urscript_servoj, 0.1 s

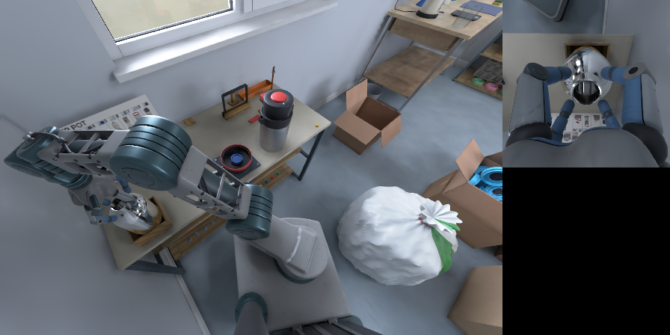R joints -54 -19 29 81 0 70 -3, 286 553 229, 0 0 -100, 24 97 0, 75, tips 0 -47 158, 47 0 157, 0 47 157, -47 0 157. Torso joints 590. Base. Camera 9 154 788, 53 -8 -84, -14 -99 0
servoj([-0.9362, -0.3382, 0.4991, 1.4182, -0.0026, 1.2273, -0.0527])
rq_move(135)
set_thumb([0.000, -0.047, 0.158])
set_index([0.047, 0.000, 0.157])
set_middle([0.000, 0.047, 0.157])
set_ring([-0.047, 0.000, 0.157])
set_torso([0.590])
set_base([0.000, 0.000, 0.0000])

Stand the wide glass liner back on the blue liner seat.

servoj([-0.9323, -0.3428, 0.5038, 1.4389, -0.0034, 1.1987, -0.0515])
set_base([0.000, 0.000, 0.0003])
